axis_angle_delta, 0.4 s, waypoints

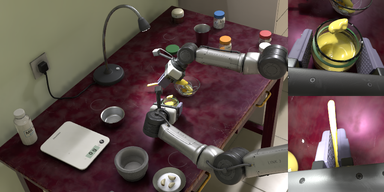R 792 -47 44, 51 38 -77, 45 -88 -13, 9. L 695 65 47, 16 -93 -34, -99 -17 1, 69. Base. Camera 61 1084 1168, 45 -60 -66, -85 -52 -10

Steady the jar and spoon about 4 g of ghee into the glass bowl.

right position: -1.8 -0.6 4.5; rotation: 0.18 -0.16 0.97 6.3; gripper: 0.9
left position: 0.0 0.0 0.0; rotation: -0.68 0.73 0.01 0.1; gripper: 6.6
base: 0.0 0.0 0.0
